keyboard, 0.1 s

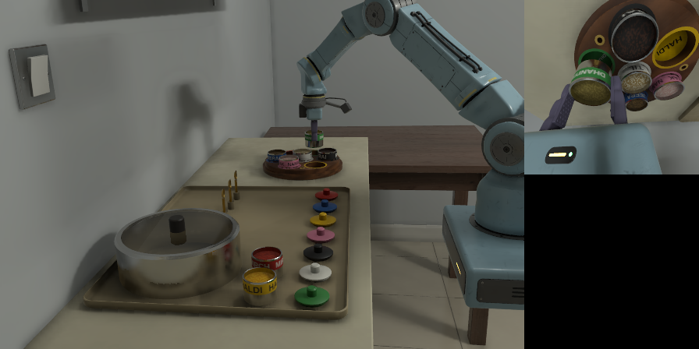R 133 372 1513, -1 100 0, -7 0 -100, 53. Base. Camera 457, -2 30 95, 100 5 0

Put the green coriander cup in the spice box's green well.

> f7 x10
